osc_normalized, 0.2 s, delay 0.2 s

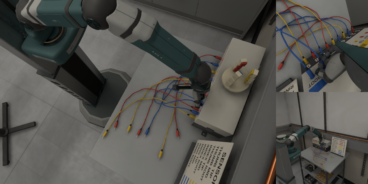R 724 -70 132, 28 -60 -75, 4 78 -62, 0, tips 19 36 106, 18 58 108, 7 46 62. Base. Camera 642 -305 945, -22 25 -94, 94 33 -13

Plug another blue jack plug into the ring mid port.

[-0.002, 0.003, 0.003, 0.000, 0.000, 0.000, 0.84, -0.006, -0.032, 0.003, -0.007, 0.028, 0.002, 0.000, 0.000, 0.000, 0.000, 0.000, 0.000]
